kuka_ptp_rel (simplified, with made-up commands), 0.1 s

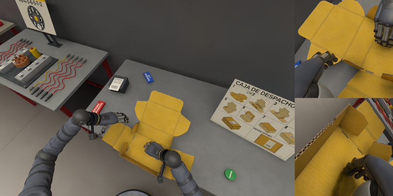R joints 40 24 -52 103 60 -71 -37, 477 6 816, 18 1 -98, 1 100 2, 85, tips 13 -3 124, 20 96 125, 4 96 125, -13 98 122, -28 96 107. L joints 30 49 -15 118 67 -89 1, 482 251 941, -5 -1 -100, -80 60 4, 96, tips 15 32 110, 21 -127 109, 4 -128 110, -12 -127 108, -29 -120 90. Torso joints 653. Base. Camera 315 -111 1702, 46 31 -83, 45 -89 -8

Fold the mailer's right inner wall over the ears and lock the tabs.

R: PTP_REL {A1 0.02, A2 -0.01, A3 0.00, A4 0.04, A5 -0.02, A6 -0.04, A7 0.06}
R: GRIP(82.7)
L: PTP_REL {A1 4.57, A2 -3.43, A3 -4.05, A4 -2.67, A5 -3.30, A6 -4.81, A7 6.04}
L: SET_thumb({thumb_x -0.1, thumb_y 8.0, thumb_z -3.8})
L: SET_index({index_x 0.0, index_y -4.5, index_z -2.0})
L: SET_middle({middle_x 0.0, middle_y -1.9, middle_z 0.5})
